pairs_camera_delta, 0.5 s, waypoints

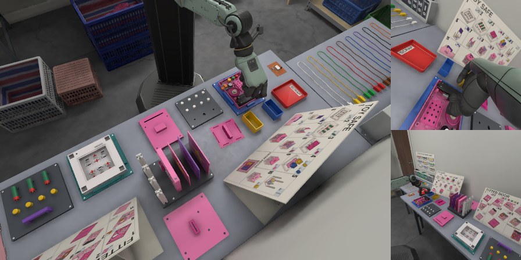R 217 -156 870, 0 44 90, 50 78 -38, 22, tips 22 27 129, 22 85 131, 8 52 90, -13 48 79. Base. Camera 770, 1 -45 -89

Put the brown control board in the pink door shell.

position x=+12 y=-10 z=+3 rotation rx=-0.2 ry=+0.7 rz=+1.4 grip=-5 thumb thumb_x=+0 thumb_y=+2 thumb_z=-1 index index_x=+0 index_y=-5 index_z=-1 middle middle_x=+0 middle_y=+0 middle_z=-1 ring ring_x=+0 ring_y=+0 ring_z=+0 | base forward=+0 left=+0 turn_left=+0.0
